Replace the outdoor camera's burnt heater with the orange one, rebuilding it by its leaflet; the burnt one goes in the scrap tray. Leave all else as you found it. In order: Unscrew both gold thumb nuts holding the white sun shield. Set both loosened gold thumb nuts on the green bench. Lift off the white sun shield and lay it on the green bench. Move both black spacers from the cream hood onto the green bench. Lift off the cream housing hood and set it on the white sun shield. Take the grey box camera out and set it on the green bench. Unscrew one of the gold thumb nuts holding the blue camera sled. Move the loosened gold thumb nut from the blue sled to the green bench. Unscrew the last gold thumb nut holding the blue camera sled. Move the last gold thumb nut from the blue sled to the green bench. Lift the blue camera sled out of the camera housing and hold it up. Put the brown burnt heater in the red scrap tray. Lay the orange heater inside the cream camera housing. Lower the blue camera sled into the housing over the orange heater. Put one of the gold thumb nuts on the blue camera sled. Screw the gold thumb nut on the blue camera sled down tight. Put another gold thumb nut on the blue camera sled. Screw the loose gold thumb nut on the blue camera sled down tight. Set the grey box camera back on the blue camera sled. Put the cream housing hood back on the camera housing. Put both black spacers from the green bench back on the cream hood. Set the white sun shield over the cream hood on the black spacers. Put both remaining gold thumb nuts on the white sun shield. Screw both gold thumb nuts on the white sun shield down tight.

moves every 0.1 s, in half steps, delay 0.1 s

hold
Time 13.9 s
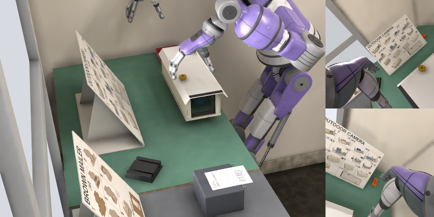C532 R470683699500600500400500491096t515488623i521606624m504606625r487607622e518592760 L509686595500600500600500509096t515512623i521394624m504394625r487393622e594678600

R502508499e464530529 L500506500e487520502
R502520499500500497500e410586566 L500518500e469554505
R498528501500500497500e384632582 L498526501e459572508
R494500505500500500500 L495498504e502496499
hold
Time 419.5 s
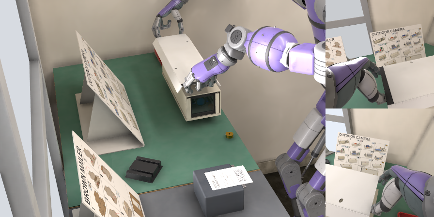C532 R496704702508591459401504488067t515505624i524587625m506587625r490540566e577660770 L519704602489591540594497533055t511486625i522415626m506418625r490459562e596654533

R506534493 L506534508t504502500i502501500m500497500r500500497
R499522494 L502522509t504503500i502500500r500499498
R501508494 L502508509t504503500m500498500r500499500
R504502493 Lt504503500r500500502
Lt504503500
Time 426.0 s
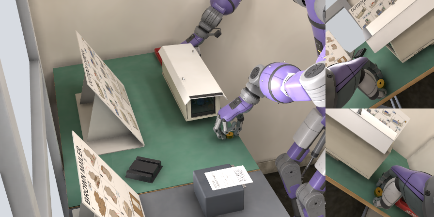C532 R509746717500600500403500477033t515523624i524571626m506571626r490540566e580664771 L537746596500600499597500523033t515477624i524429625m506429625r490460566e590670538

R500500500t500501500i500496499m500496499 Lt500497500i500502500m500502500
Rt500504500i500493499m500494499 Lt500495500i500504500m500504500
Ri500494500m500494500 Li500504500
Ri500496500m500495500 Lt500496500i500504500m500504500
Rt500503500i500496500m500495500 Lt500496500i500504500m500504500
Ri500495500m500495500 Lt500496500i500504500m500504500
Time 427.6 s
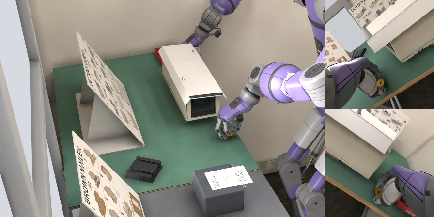C532 R509746717500600500403500477019t515528624i524562625m507562625r490540560e580664771 L537746596500600499597500523018t515469624i523436625m507436625r490460560e590670538

Rr500501497 Lr500499497
hold
L500498500
R500492500r500501499 L500492500r500499498
R500482500 L500482500
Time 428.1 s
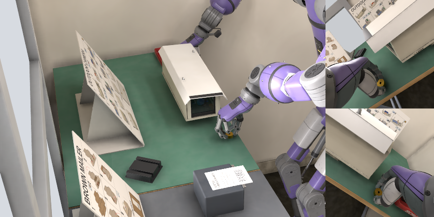C532 R509746717500600500403500477019t515528624i523562626m507562625r490541557e580664771 L537746596500600500597500523018t515470624i523436625m507437625r490458557e590670537

R500468500 L500468500
R500462500r499501499 L500462500e501474494
R500470500 L500470500
hold
R500500500
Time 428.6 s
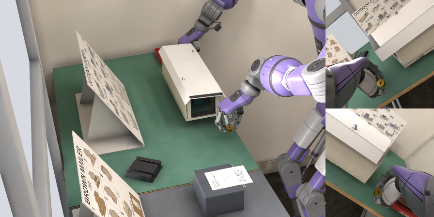C532 R509739717500600500403500477019t515528624i523562626m507562625r489543555e582660772 L537739596500600500597500522018t515470624i523436625m507437625r490458556e591666537

hold
hold
R502472500500474498500 L500472500500492500500
R502446500500448498500 L500444500500482500500
R498430501500436500500 L500426500500476500500
R498432501500436500500 L501424502500476500500e482462506
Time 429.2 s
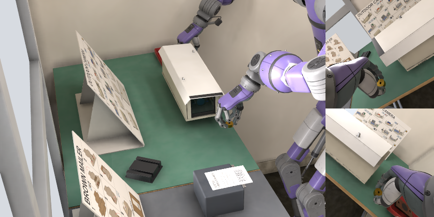C532 R510733717501600501410501456019t515528624i523562626m507561625r489543555e584655773 L537732596500600500595500530018t515470624i523436625m507437625r490458556e590663537

R498430501498436500500 L498418501500474500500
R498424500498426500500 L495408505500468500500
R499416496498416500500 L487398511500462500500
R502418482498408500500 L465414535500458500500e427454559
R503430470498406500500e434548474 L438444564500454498500e400446594
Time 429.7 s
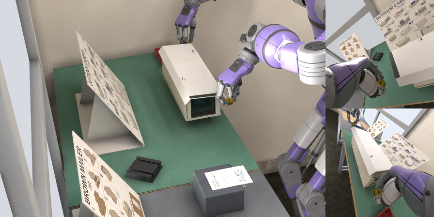C532 R509713717500600500455500411019t515528624i523562626m507561625r489543555e581657772 L536709598499600500583501556018t515470624i523436625m507437625r490458556e580652543

R504452449500404500500e413556459 L419472584500456498500e396432621
R504470429500402500500e397556441 L413488591498458500500e407432636
R510488412500402498500e390554425 L412498588498460500500e423460638
R510496406502404499500e393544411 L416500587500460500500e440478636
R510500404502408500500t500511497m499496499 L422500580501464502500e456492627
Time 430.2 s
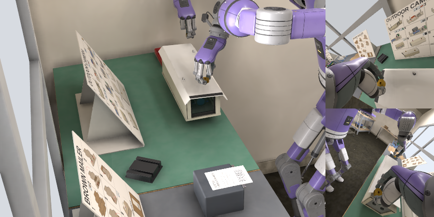C532 R511704700500600499538499408019t515528624i523562626m507561625r489543555e557670756 L515704619501600500556500583018t515470624i523436625m507437625r490458556e557639577

R509502410502414500500 L430500572501468502500
R507510434500438500500e441510427 L451510550500478502500
R504518464500468498500e471496465 L474518525500490502500
R503516486500488500500e490494489 L490518508
hold
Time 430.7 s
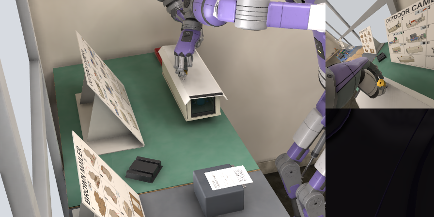C532 R513706684501600500581500442019t515529624i523562626m506562626r489543555e544672741 L502706632500600500537500593018t515470624i523436625m507437625r490458556e552643595

hold
hold
R500502500 L500502500
R500506502 L500506498
R500510502 L500508498
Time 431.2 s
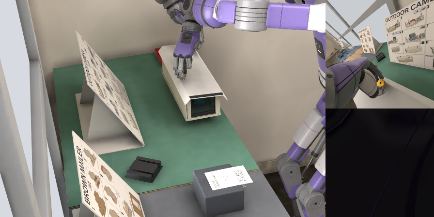C532 R513707684500600500582500442019t515529624i523562626m506562626r489543555e544672741 L502707632500600500538500593018t515470624i523436625m507437625r490458556e552643595

R500510502 L499510498
R500508500 L500510500
R500506500 L500506500
hold
hold
R500502500500540500500 L500502498500540500500
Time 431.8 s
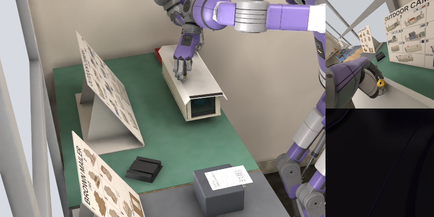C532 R513709684500600500581500442018t514529624i523562626m506562625r489543555e544673741 L501709632500600500538500593018t515470624i523436625m506437625r490458556e552644595

R500502500500580500500t502513497i499493498m500494498 L500502498500580500500t501487497m499505498r500499500e516476432
R500502500500602500500 L500502498500600500500
R500502500500604500500m500493497 L500502498500604498500t501486496i500506498
R498502500500604500500t503513496 L500502498500606498500i500507498e531494411
R498502500500604500500 L500502498502604500500t500487496
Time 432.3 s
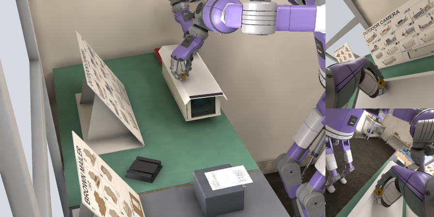C532 R513709684500600501524501403018t514529624i524562625m506562626r489543555e558671757 L502709632500600500589500546017t516469624i524436625m506438624r490457556e558640576

R500502502498606500500 L500502498502604500500e537502420
R500502500498602500500 L500502498502602500500
R500502500498594500500 L500502500500596500500e528506449
R500502500500584502500 L500502500500586500500e519498470
R500502500500578502500 L500502500502580500500
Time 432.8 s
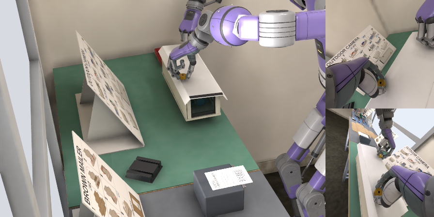C532 R513709683501600500440501420018t515529624i524562625m506562625r489543555e568666765 L502709632500600499592499461017t516469624i525436625m505438624r490457556e565641561

R500502500500576500500e489502493 L498500500502578500500
R500502500500576500500 L498500500502576500500e499564487
R498502500500584500500 L498500500500582500500e489596502
R498502500500590500500 L498502500500590500500
R500502500500596500500 L498502500500598500500
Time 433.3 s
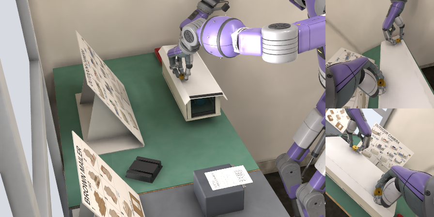C532 R512709683500600500401500486018t515528624i524561625m506562625r489543555e560670759 L501709632501600500536499407017t516469624i525436625m505437624r490457556e563657561

R500502500500600498500e426538421 L498502500500600502500
R500502500502578499500 L500502500501578502500
R500502500502540500500 L500500500502540500500t499488497i498508498
R500502500502510500500
hold
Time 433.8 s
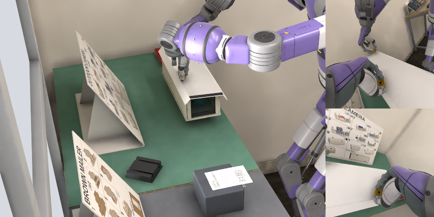C532 R512709683499600499408500538018t514528624i523561625m506561625r489543555e550676747 L501709632500600501484501401017t516469624i524436625m505438624r490457556e557661573

L500502500
hold
hold
L498504500
hold
hold
L500500500
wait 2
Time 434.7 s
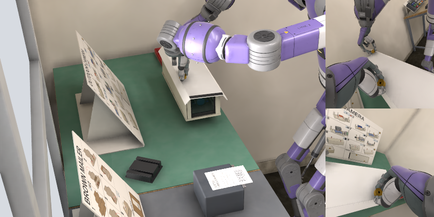C532 R512709683500600500407500538018t514528624i523561625m506561625r489543555e550676747 L501709632500600501485501401017t515469624i524436625m505438624r490457556e557661573

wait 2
R500500500500498500500t502508499i500496499m500497499 L500502500500498500500t500493498i499504499m500502499
R502500500500496498500t500501500i500499500m500499500 L500502500500496500500t500499500i500501500m500501500
R502500500500496498500t500499500i500501500m500501500 L500502500500496500500t500501500i500499500m500499500
R502498500500488500500t500498500i499501500m500501500 L500500502500488500500t500501500i500498500m500498500
R500500500500452500500t500498500i499502500m500502500 L500500500498452500500t500502500i500498500m500498500
R500500500500414500500t500497500i500502500m500503500 L500500500498416500500t500502500i500497500m500497500e534478432
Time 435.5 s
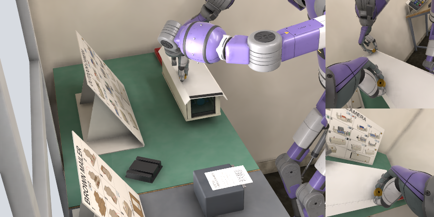C532 R512709683500600500404500530022t515526624i524563626m506563626r489543555e552674751 L501709632500600500493500400021t515472624i524435625m505436624r490457556e559661569

R502498500500404500500t500497500i500503500m500504500 L502498500500404502500t500503500i500497500e536456434
R502496500498408501500t500499500m500502500 L502498500502408500500t500503500m500498500r500500501
R500498500498414501500t500501500 L500498502502414500500m500498501r500502505e520440474
R498500501498418500500t500501500i500503500m500502500r500498505 L500500502502418500500m501498501r500503506e510434494
R498498501498422500500r501499505 L501498502502422500500r500502507
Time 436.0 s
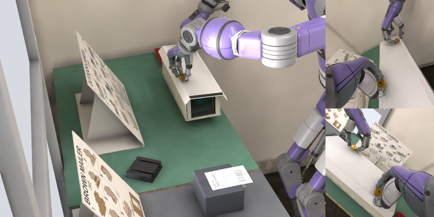C532 R513709683501600501416501446027t515525624i523567626m506567626r489542556e566666764 L501709632500600499571500430028t515475624i524431626m506432625r490459560e565647559

R498498501498418500500r501499505 L502500500500418498500r500501505e493458521
R498500500498412500500r500499506 L500502500500410500500
R498500501498402500500r500499505 L498500501500400500500r500500502
R500502500498396500500r500499504 L498500501502394500500e467492562
R500500500498388501500r500500502 L498498500500388500500
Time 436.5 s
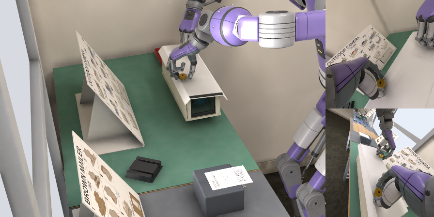C532 R513709684501600500472501404029t515525624i523569626m506569626r490540565e564667762 L501709632501600500600499495029t515475624i524431626m506431625r490460566e561641568

R500500498500386502500 L498500500498386500500e463496590
R500500498500386500500 L500502500498386500500
R500500500500388500500e427512424 L500500500498388500500
R500500500502396500500t500502500i500495499m500496499 L502500500500396498500t500496500i499504500m500504500
R500498500502432500500t500504500i500493499m500494499 L501500502500432498500t500495500i499506500m500505500
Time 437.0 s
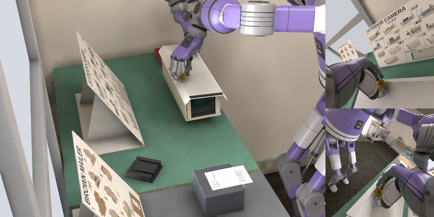C532 R512708684500600499572499430028t515525624i523568626m506568626r490540566e547672745 L501709632499600501552500586028t515475624i524432626m506432625r490460566e553644591

R500500500502472500500i500494500 L502502500499472498500t500495500m500505500
R502500500502492500500t500504500i500496500m500496500 L502500500498492500500t500499500i500506500m500505500
R502502500502494500500t500501500i500501500m500501500 L502502500500494500500i500506500m500506500
Rt501504499i500498499m500499499r500500499 Lt500497499i500501499m500502499
R500502500502506500500t501510497i499496498m500496498r500500497 L502502500500506500500t501491498i499502499m500503498r500500499
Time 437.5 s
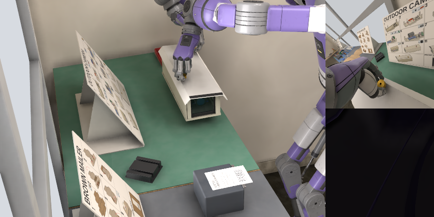C532 R513709683500600500581500442021t515528624i524563625m506564625r490540566e544672741 L501709632500600500538500592020t515473625i524439626m506438626r490460566e552645594

R500500500502548500500t501514496i499493498m500493498 L501500502500548500500t502485496i499504498m500505497r500500497e508480465
R500500500500590500500t501508498i499496499m500496499r500500497 L500500500500590500500t501484496i499507498m500507497
R500500500500614500500r500500497 L500500500500614500500r500500497
R500500500500616500500t502509498i499496499m500495498e576476579 L500500498500616500500r500500497e533486403
R500500500500618500500t502510498i499495499r500500497 L500500498500616500500
